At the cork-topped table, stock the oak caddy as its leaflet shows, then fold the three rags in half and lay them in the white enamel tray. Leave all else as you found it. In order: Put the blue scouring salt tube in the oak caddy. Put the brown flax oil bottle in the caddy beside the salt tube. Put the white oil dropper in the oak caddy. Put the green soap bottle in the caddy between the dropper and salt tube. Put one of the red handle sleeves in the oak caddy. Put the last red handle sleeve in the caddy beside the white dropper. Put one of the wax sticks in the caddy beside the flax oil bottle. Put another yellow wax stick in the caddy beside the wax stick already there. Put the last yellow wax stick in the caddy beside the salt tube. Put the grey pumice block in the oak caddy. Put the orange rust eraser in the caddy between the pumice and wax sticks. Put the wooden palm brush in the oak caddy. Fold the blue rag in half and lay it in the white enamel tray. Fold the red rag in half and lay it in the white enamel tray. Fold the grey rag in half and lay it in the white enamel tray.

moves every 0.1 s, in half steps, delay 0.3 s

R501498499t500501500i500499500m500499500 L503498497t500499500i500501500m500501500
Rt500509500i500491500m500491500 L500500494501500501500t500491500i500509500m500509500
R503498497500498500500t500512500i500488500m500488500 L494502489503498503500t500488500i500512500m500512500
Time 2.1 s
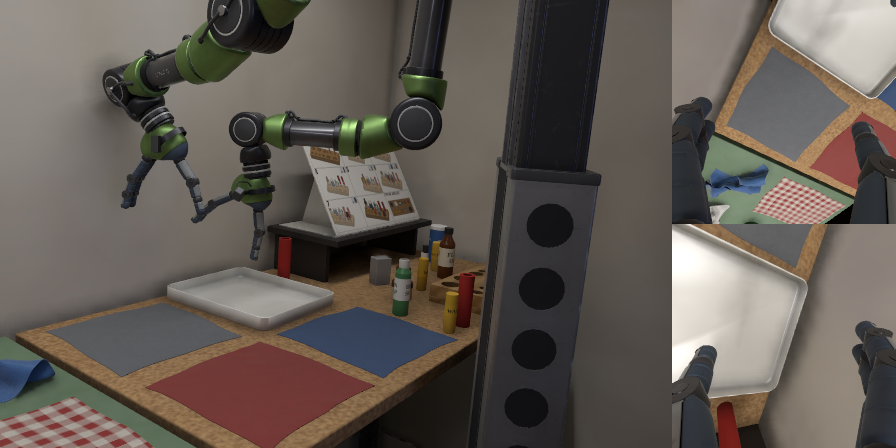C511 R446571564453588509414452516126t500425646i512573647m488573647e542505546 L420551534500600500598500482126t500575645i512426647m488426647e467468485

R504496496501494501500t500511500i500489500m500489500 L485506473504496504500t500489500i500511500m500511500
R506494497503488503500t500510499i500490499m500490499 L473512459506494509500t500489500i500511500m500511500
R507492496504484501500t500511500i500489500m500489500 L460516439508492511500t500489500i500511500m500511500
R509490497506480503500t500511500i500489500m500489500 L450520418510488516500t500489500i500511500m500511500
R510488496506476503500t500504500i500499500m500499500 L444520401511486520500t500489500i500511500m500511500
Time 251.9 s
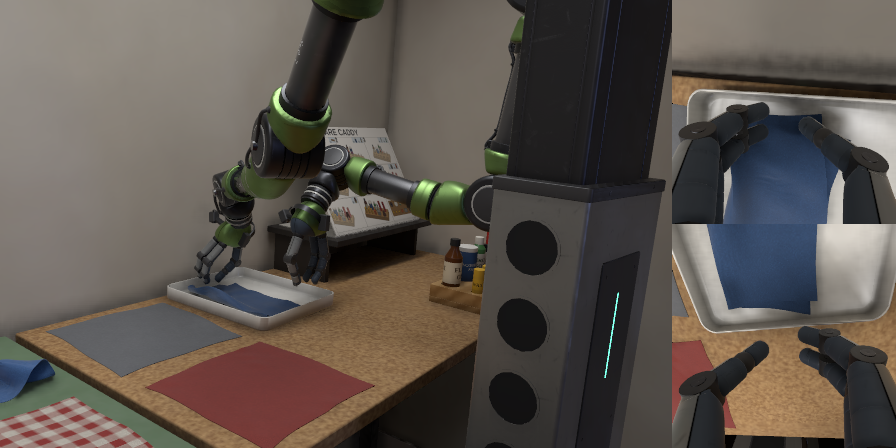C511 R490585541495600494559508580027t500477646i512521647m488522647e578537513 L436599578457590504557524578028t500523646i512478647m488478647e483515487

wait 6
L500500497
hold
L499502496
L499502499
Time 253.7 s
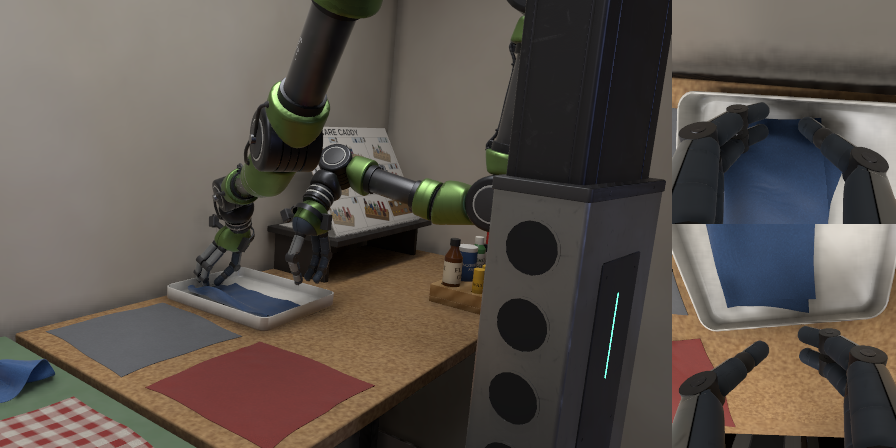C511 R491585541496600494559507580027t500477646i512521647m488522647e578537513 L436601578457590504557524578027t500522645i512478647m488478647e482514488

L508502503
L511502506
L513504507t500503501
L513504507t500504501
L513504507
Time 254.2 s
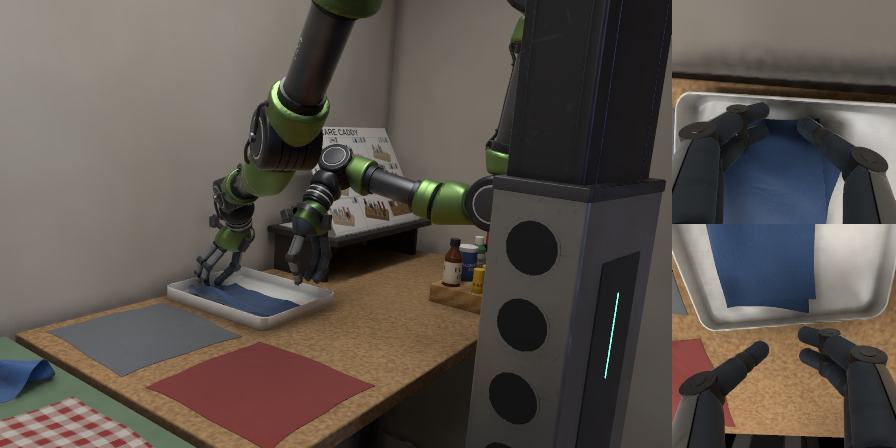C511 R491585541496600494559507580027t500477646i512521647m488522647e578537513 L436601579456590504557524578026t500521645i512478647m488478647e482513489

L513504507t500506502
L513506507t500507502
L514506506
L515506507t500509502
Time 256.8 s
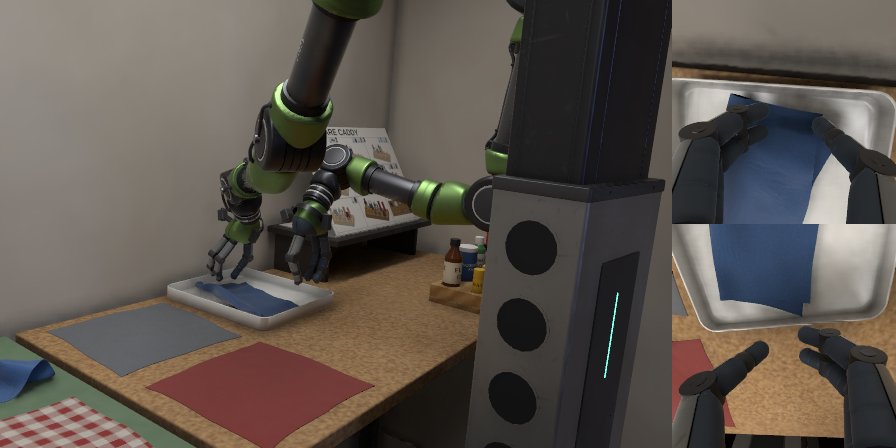C511 R491585541496600494559507580027t500477646i512521647m488522647e578537513 L442596582464593506558517580038t500533648i512478647m488478647e483516487

hold
L500498497
hold
hold
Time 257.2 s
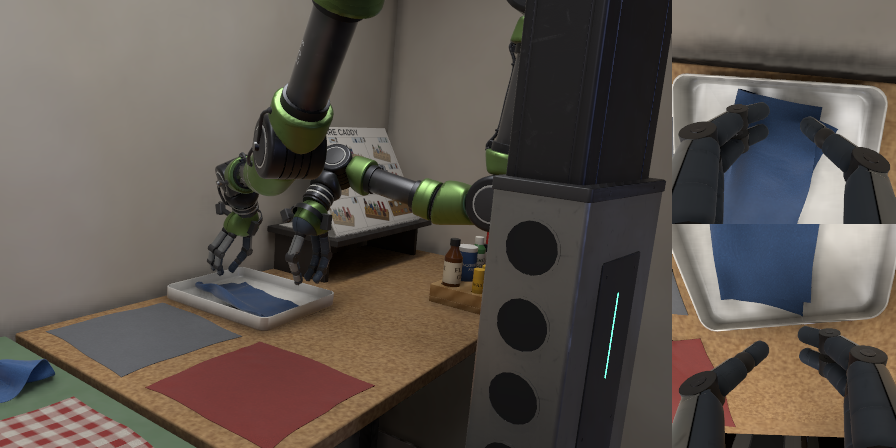C511 R491585541496600494559507580027t500477646i512521647m488522647e578537513 L443593581467594507558515580029t500524646i512478647m488478647e484517486

R503498494 L501494493500500497500
R503498489 L503488486500500494500
R504496476 L505480470500500489500
R505494462 L507472453500498486500
R506494443 L511462431500498480500
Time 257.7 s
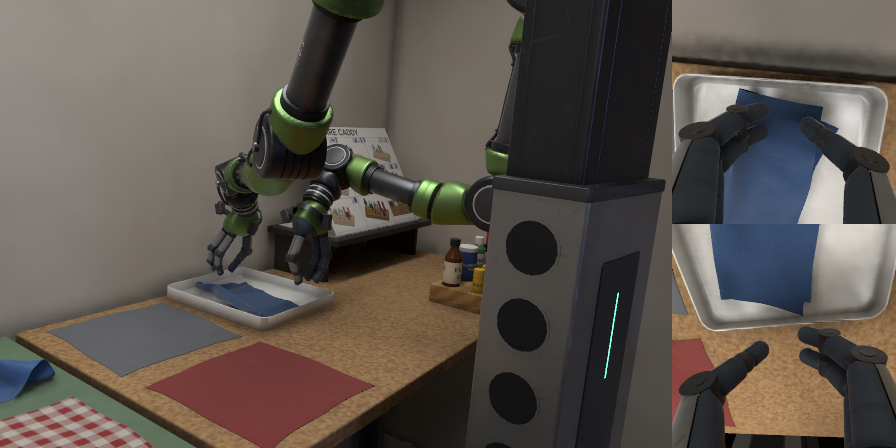C511 R491585540496600494559507580027t500477646i512521647m488522647e578537513 L443593580468595507558514580028t500523645i512478647m488478647e483517485

R508496428t500498500i500502500m500502500 L514456411499498476500t500502500i500498500m500498500
R511498414 L512462395497500477500
R509496407t500497500i500504500m500503500 L512470390497500483500t500503500i500497500m500497500
R509498404500498500500 L511482386497500486500
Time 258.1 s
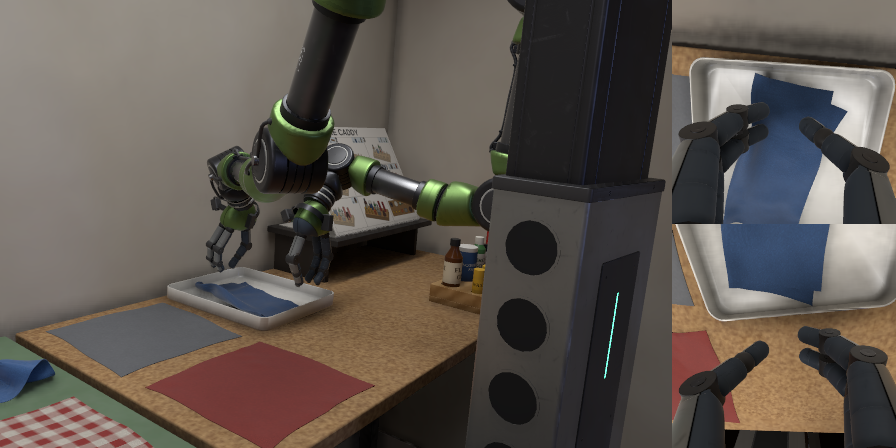C511 R492584533496600494560507580028t500477646i512522647m488522647e581538510 L444588571478597507559508581029t500524645i512478647m488478647e485524476

R509502404m500502500 L510490384497500489500
R508506405 L507498384496500490500
R508508402 L507500384496500490500
R507508404 L507502384496500490500
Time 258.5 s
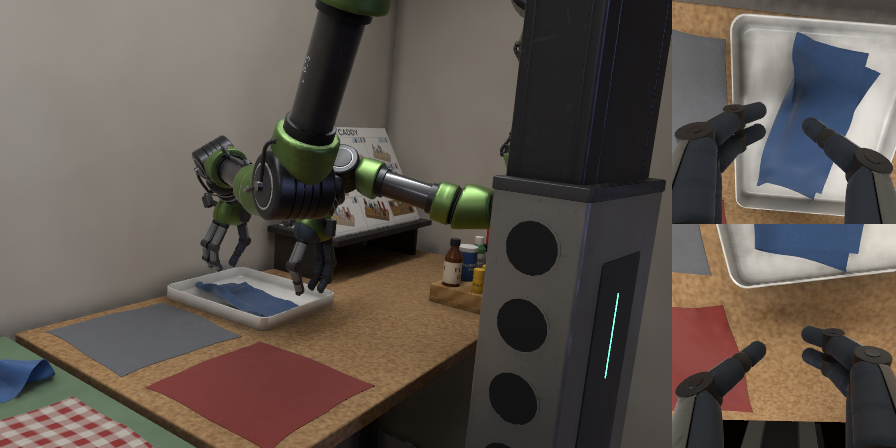C511 R493584518496600495559507580034t500474646i512525647m488525647e588538508 L446584553486599506559503580034t500526646i512475647m488475647e488531461

R508510402 L508502383496500490500
R509510404 L510502384497500491500
R509510404 L510502384497500491500
R509510404 L508502386497500491500
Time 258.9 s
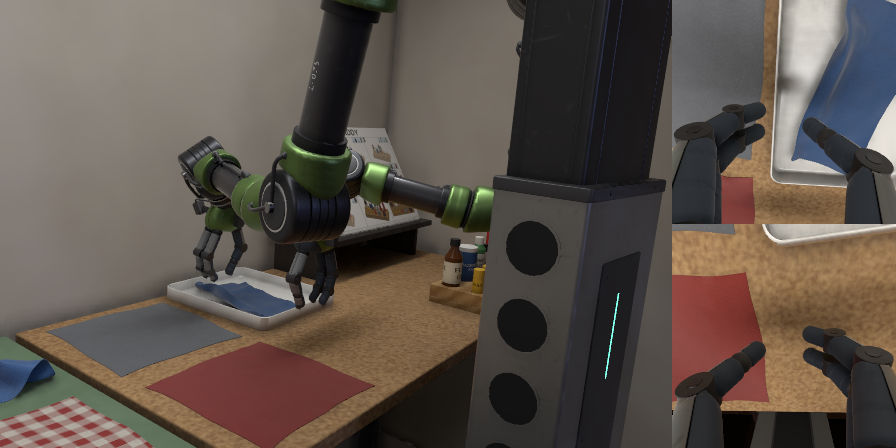C511 R494585502496600495559506581035t500474646i512526647m488525647e592537508 L448584534492600504559501580035t500526646i512475647m488475647e493535449

R509512404 L508502386496500490500
R509514404 L510506384494500491500
R511518405 L512510387494500491500
R509520401501502499500 L517516388
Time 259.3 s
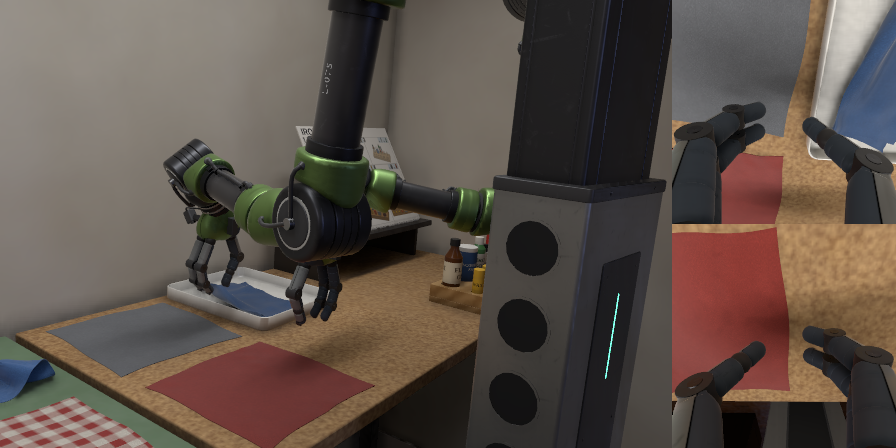C511 R496587486496600495559506581035t500474646i512526647m488525647e594537509 L449585515497600504559499580035t500526646i512475647m488475647e500537438

R508522397503502497500 L522522391497502497500
R508526391504502496500 L528530394
R508528391506502494500 L532536398497502500500
R508526402 L530536411497502500500
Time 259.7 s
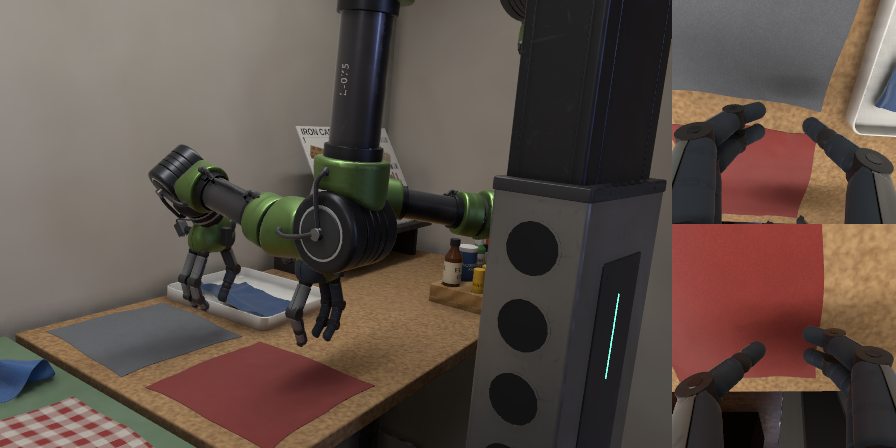C511 R497590471497600496560505580035t500474646i512526647m488525647e592537511 L451587497500600502560498580035t500526646i512475647m488475647e509538429

R508524419504502496500 L528532425
R508518442 L520522446
R505512462 L514516463
R504506479 L509508480499500501500
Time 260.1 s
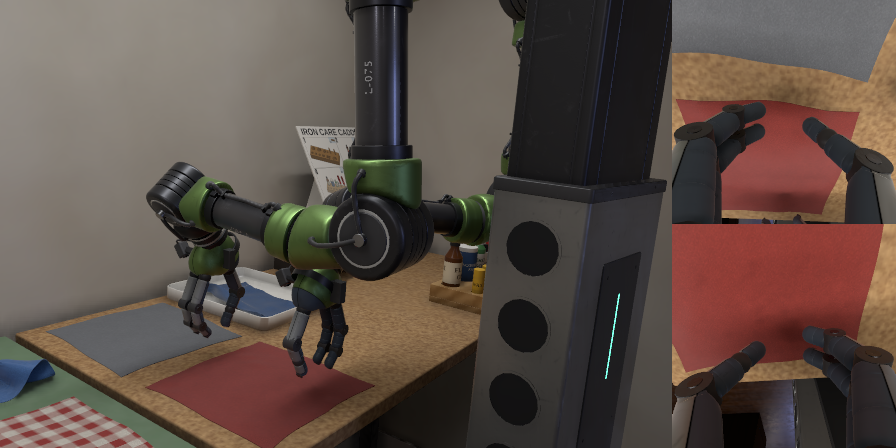C511 R498595454500600499560501580035t500474646i512526647m488525647e585538509 L456593482501600501561499580035t500526646i512475647m488475647e519536424

R502502490500500500500
hold
hold
hold
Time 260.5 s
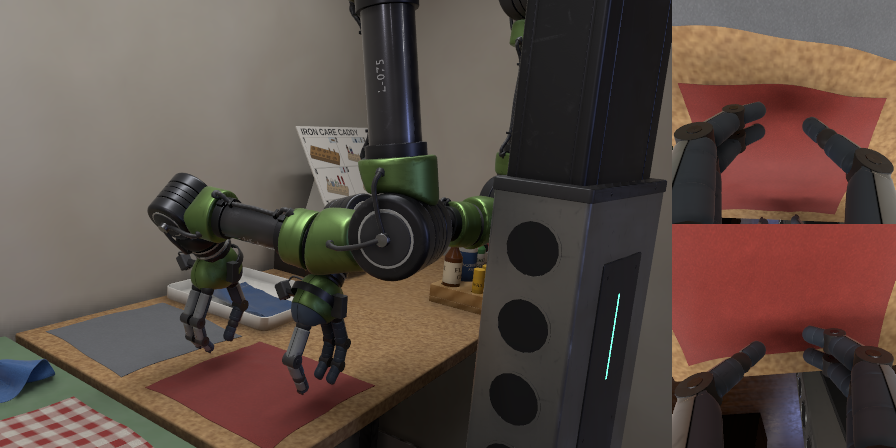C511 R499597449500600500561500579035t500474646i512526647m488525647e583538508 L458595477500600501561499579035t500526646i512475647m488475647e523536422

hold
L501500501
hold
L503500503
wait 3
R501502499 L500502500
